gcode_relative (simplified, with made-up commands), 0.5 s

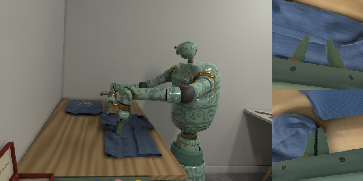R 628 -138 823, 24 37 -90, -2 -92 -39, 3. L 610 351 890, 14 -8 -99, -3 -100 8, 38. Base. Camera 776 1396 1319, -22 -96 -19, -97 20 11

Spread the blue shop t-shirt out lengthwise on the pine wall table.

T1 G91 G1 X0.0 Y0.0 Z0.0 A0.0 B0.0 C0.0 S2.1
T2 G91 G1 X4.1 Y8.3 Z-0.3 A-0.3 B0.0 C0.1 S37.9
